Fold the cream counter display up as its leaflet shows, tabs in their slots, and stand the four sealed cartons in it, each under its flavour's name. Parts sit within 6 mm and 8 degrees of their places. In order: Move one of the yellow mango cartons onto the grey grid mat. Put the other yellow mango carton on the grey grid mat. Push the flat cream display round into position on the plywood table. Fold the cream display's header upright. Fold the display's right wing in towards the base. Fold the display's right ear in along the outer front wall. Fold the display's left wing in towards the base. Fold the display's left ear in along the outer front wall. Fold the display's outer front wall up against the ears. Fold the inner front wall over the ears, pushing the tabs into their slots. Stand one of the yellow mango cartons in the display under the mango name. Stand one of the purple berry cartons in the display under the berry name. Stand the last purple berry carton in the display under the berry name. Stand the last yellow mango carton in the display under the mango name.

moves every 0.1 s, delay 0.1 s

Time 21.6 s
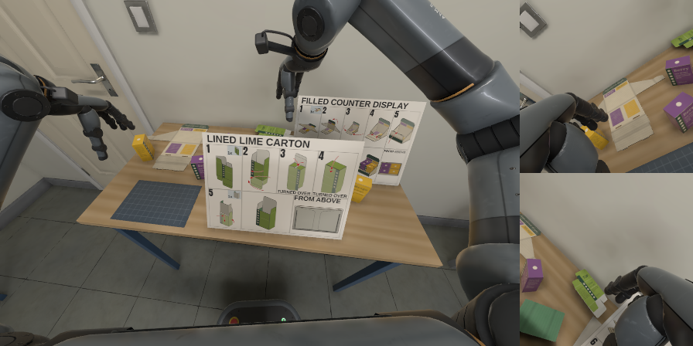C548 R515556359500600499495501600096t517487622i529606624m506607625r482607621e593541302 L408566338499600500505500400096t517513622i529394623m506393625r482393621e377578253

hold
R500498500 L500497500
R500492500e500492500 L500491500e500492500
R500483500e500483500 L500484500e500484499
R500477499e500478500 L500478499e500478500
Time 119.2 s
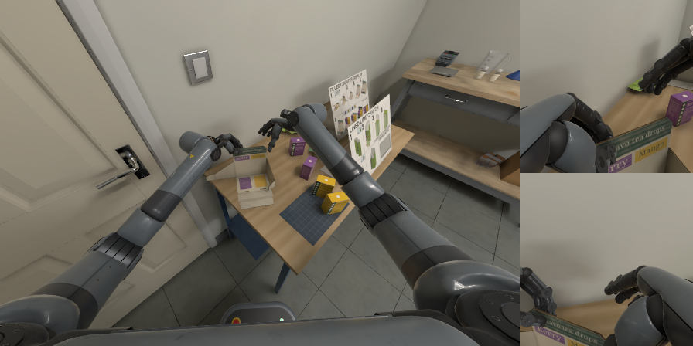C548 R504612394445582484477504597096t517488622i529606623m506607625r482607621e571593298 L477622390558581507503507400000t520453619i525439625m506442623r487446621e416604279

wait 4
Rm500499500r500499500
R499503503t500503501i500497501m500496500r500496500
hold
R498504502t500505502i499495501m500499500
Rt500504501i500497501r500497500
R499504502t500509502i500496501m500499500r500495500
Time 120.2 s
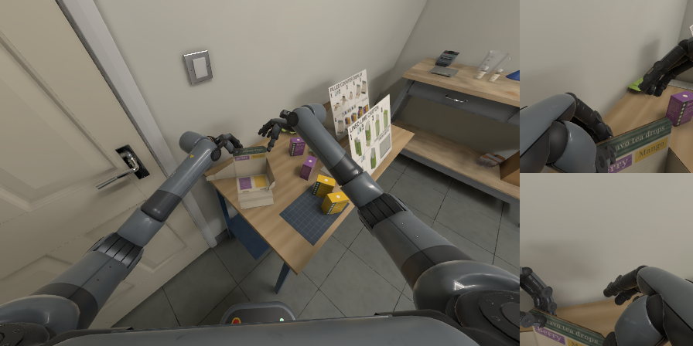C548 R504613394445582484477504597095t517491623i529601625m506604625r482603621e571593298 L477622390558581507503507400000t520453619i525439625m506442623r487446621e416604279

R498504502499500500500t500501500i500498500r500497500
R498505502t500502500i500496500m500493500r501494500
R498504503i500497500m500496500
R498504503t500504500i500496500m500494500r501494500
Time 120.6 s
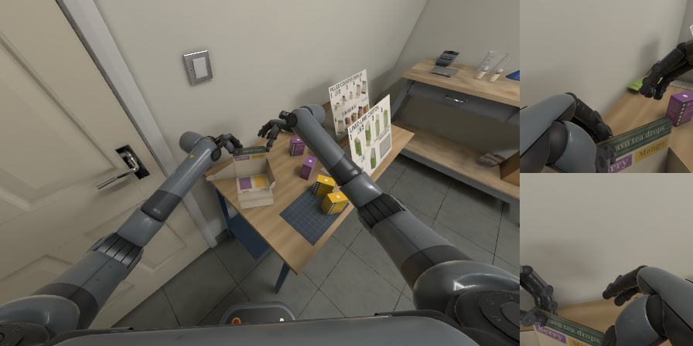C548 R503614394445582483477504597087t517495624i528597625m506600625r483597621e571593298 L477622390558581507503507400000t520453619i525439625m506442623r487446621e416604279

R498504502499500500500t500507500i500496500m500496500r500496500
R499505502t500506499m500493500r501494500
R499505502t500506499i500497500
R498504502t500502500i500497500m500495500r501494500
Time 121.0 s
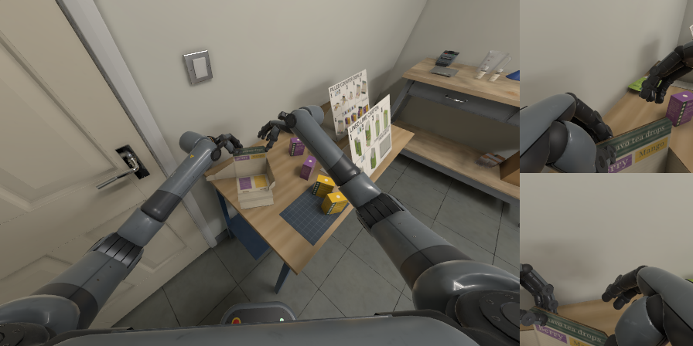C548 R503615395445582483477505597074t517502624i528593625m506594625r484590621e570593299 L477622390558581507503507400000t520453619i525439625m506442623r487446621e416604279

R498504502t500504500i500497500m500495500
R498504502i500495500m500495500r500495500
R499504502499500500500i500497500m500495500r500496500
R499504502t500503500i500495500m500495500r500495500
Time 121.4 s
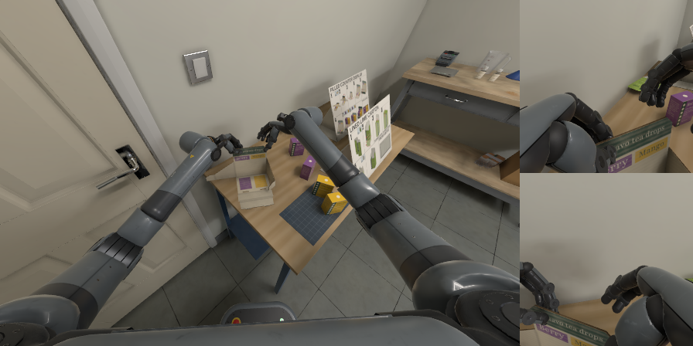C548 R502616394445582483477505597065t517507624i527588625m506588625r484585621e570593298 L477622390558581507503507400000t520453619i525439625m506442623r487446621e416604279

R498505502t500503500i499492500m500495500r500496500
R497506502t500506500i499495500m500495500r500495500
R496508502t500509500i500496500m500495500r500496500
R495509501t500506500i500495500m500495500r500495500
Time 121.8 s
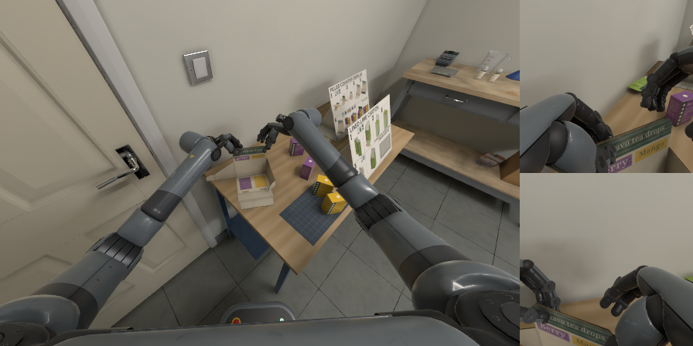C548 R501617394445582482477505597054t517511624i527582625m506582625r485579621e569594298 L477622390558581507503507400000t520453619i525439625m506442623r487446621e416604279

R494510500m500495500r500495500
R494510500t500503500i500495500m500494500r500495500
R494511501499500499500t500504500i499494500m500495500r500495500
R494510501t500507500i499494500m500494500r500495500
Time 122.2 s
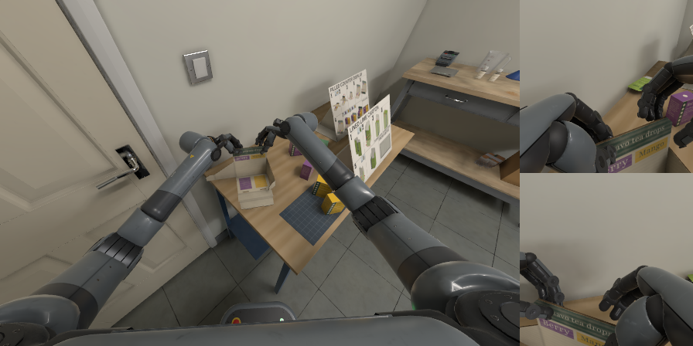C548 R499621393445582482477506597042t517517624i526576625m506575625r485573621e568595298 L477622390558581507503507400000t520453619i525439625m506442623r487446621e416604279

R494509501t500505500i499493500m500494500r500496500
R495510500t500505500i499494500m500495500r500496500
R496508501t499505500r500498500
Rt500507499i500495499m500498499
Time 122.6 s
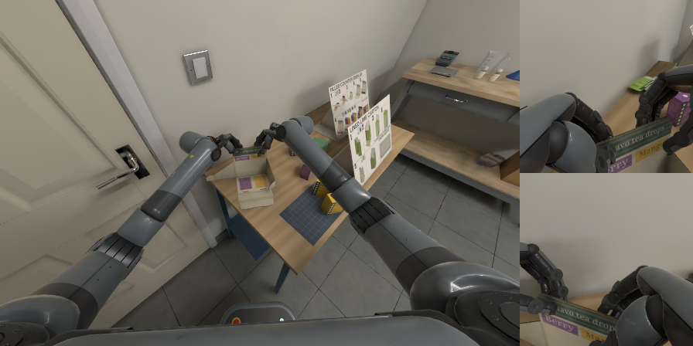C548 R496625393446582482477506597029t517523624i525568625m506568625r486568621e566596297 L477622390558581507503507400000t521452619i525439625m506442623r487446621e416604279

R499503502t501514497i499492498m500495499
Rt500502500i500496500m500497500r500498500
Rt500502500i500496500m500496500r500496500
Rt499500501i500497500m500496500r500496500
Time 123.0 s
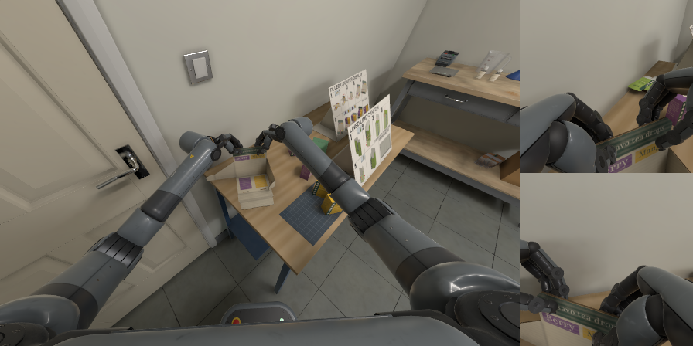C548 R496625393446582482477506597015t517531623i525562624m506564624r486567621e566596297 L477622390558581507503507400000t521452619i525439625m506442623r487446621e416604279

Ri500495500m500495500r500496500
Rt500503500m500496500r500496500
Rt500504500i500501500m500496500r500496500
Rm500495500r500495500
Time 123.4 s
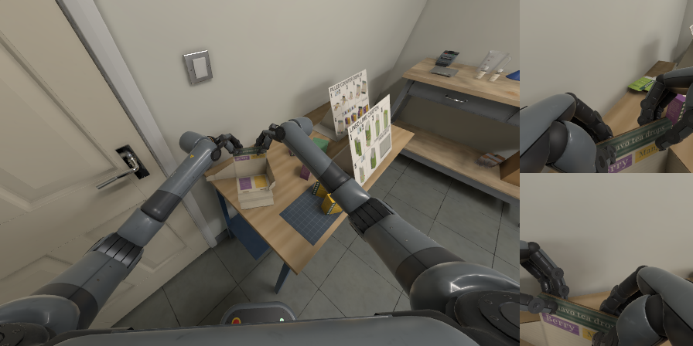C548 R496625393446582482477506597009t517533623i525559625m506559624r486561621e566596297 L477622389558581507503507400000t521453619i525439625m506442623r487446621e416604279

Rt500503500m500495500r500495500
Rt500504500m500501500r500495500
Rm500501499r500495500
Rt500504500r500495500
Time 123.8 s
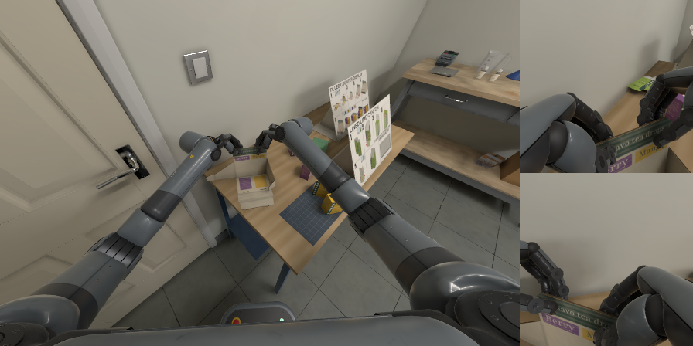C548 R496625393446582482477506597005t517537623i525561625m506558625r487556621e566596297 L477622389558581507503507400000t521453619i525439625m506442623r487446621e416604279

Rt500504500r500500499
Rt500502500r500499499
Rt501508497i500494498m500497499r500497499
Rt503520491i499487496m500493498r500497499
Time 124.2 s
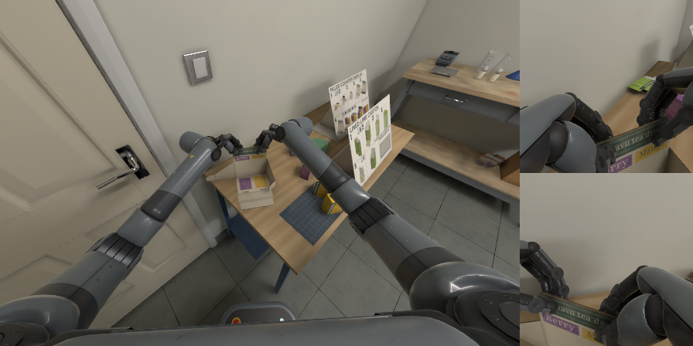C548 R496625393446582482477506597002t517541623i525560625m506558624r487556621e566596297 L477622389558581507503507400000t521453619i525439625m506442623r487446621e416604279

Rt504531483i498481492m500490496r500495498
Rr500494497
Rm500490496
Rt505529484
hold
Rm500491495
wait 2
R500504502
R499509502
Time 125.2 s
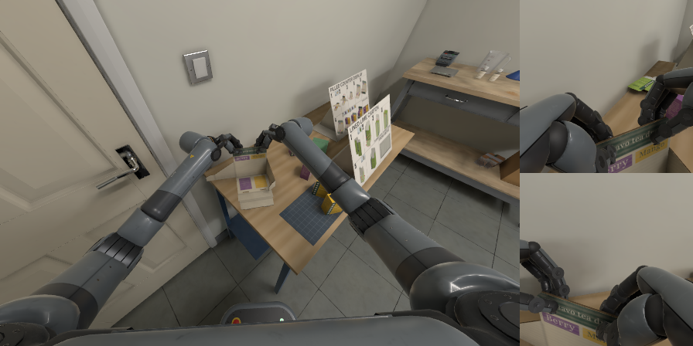C548 R496625393446582482477506597000t517544622i524557624m506556624r487554621e566596297 L477622389558581507503507400000t521452619i525439625m506442623r487446621e416604279

R499513502
R499517501
R499519501 L501519498
Rr500497499 L501520498
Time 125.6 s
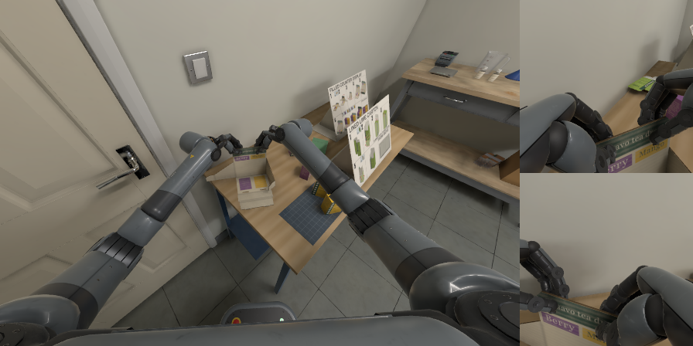C548 R495626393445582483477504597000t517543622i524557624m506556623r487554620e565596298 L477622390558581507503507400000t521452619i525438625m506442624r487446621e416604280

R499519502 L501521499
R499520502
R499520501
L502521498
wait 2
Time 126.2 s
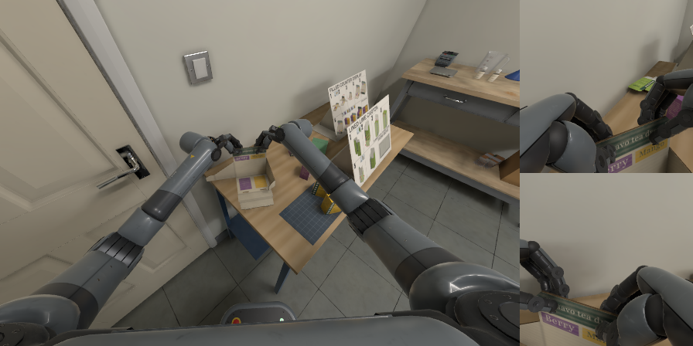C548 R495626394445582484477504597000t518544622i524557624m506556623r487554620e565596298 L477622391558581508503507400000t521451618i525438625m506442624r487446621e416604280

Lt500490495i499511496m500504498r500502499
L501520499t500501500i500501500m500501500r500501500
L501518500i500499500m500499500r500499500
L501514501t499503501m500499500r500499500
L501505502t499503500i500500499m500499499r500498499
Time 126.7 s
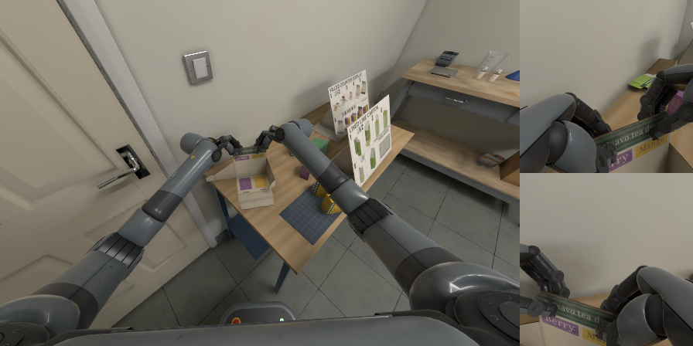C548 R495626394445582484477504597000t518544622i524557624m506556623r487554620e565596298 L477625390557582506503505400000t521452618i525435625m506439624r487444622e416604280

L500502501t500501500i500502499m500501499r500500499
L499500500t499509502i500497500m500496500r500495499
L496497501t498510503i500498500r499491500
L489487500t497518504i501493499m500490500r499484500
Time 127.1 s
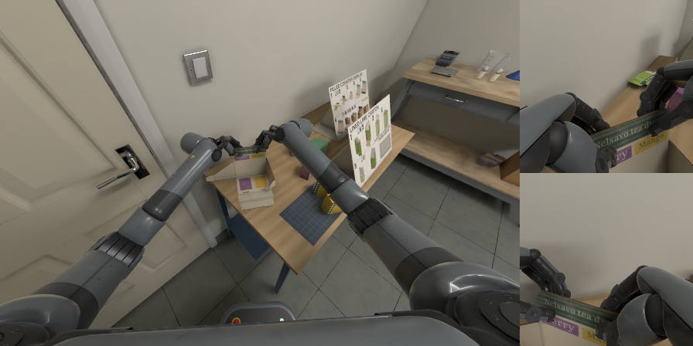C548 R495626394445582484477504597000t518544622i525558624m506556623r487554620e565596297 L477625389557582505503504400004t521455619i525432625m506437624r486441621e416604279

L483480499t498511503i500498499m500496500r499493500
L480482496499499503500t498514502i501494499m500494500r499494500
R499519496 L480488493498497507500t499508501i500498499m500499500r500499500
L481499488497494511500t499511501i501494500m500494500r499494500
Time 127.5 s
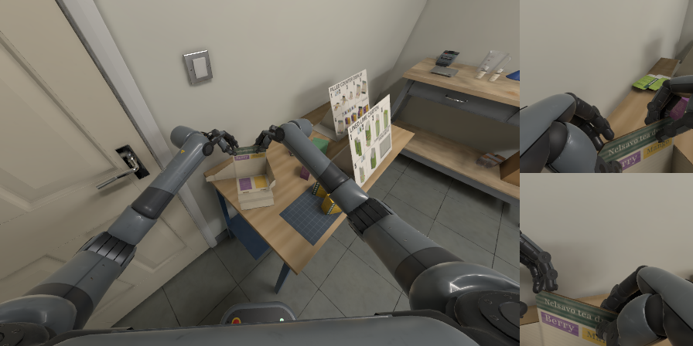C548 R495626394445582484477504597000t518545622i525558624m506556623r487555620e565596297 L470617388556583505504504400027t518472623i526427624m506429624r485429621e412602279

L482509485497492514500t500505500i500500501m500498500r500498500
R499520497 L483514483496492516500t500508500i500496501m500493500r499493500
L482515483495491517500t500503500i500500501m500498500r500498500
L482515483496491518500t500508500i501494500m500493500r499493500
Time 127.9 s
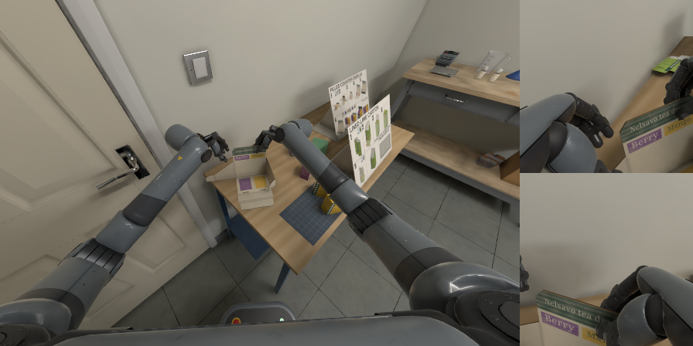C548 R495626394445582484477503597000t518545621i525559624m506557623r487555620e565596297 L462619381538592507514502401041t517481623i526423625m506425624r485425621e408602275

L482517482496491518500t500502500i500499499m500498500r500498500
L482516482495491518500t500507500i501494499m500493500r499493500
L483515483495491517500t500502500i500499500m500498500r500498500
L487512488497493513500t500507500i501494500m500493500r499493500
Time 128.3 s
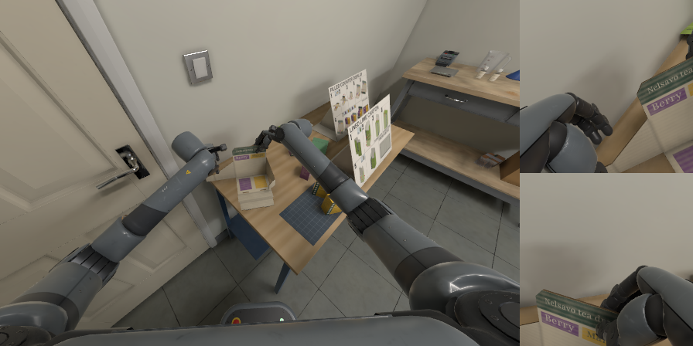C548 R495626394445582484477503597000t518545621i525559624m506557623r487555620e565596297 L453625372512599506528502404051t517487624i527419624m506419624r484419621e405603272

L491509493498495509500
L496505498498498504500
L499503501
hold
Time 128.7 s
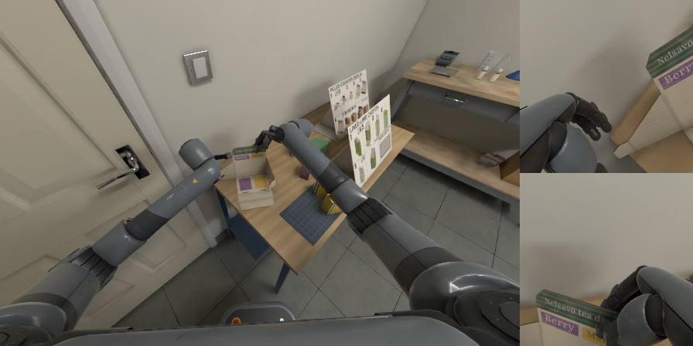C548 R495626394444582484477503597000t518545621i525559624m506557623r487555620e565596297 L448628368498600504535504406064t517493624i527413624m506413624r484413621e405603271

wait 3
R500519496 L500502502
L500503502
R500520496
hold
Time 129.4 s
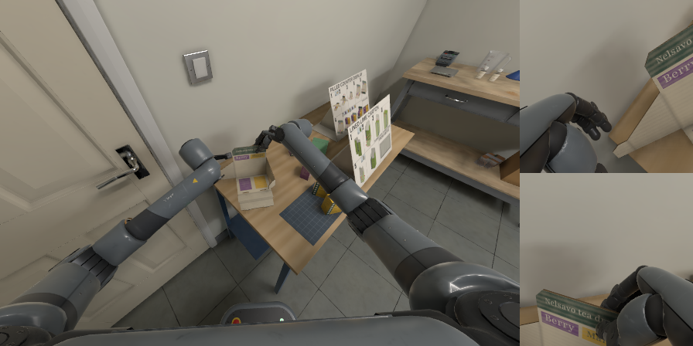C548 R495626394444582484477503597000t518545621i525559624m506557623r487555620e565596297 L448628368498600503535504406064t517494624i527413624m506412624r484412621e405603271

hold
R500520494
R501520490
R501521487
R502521485
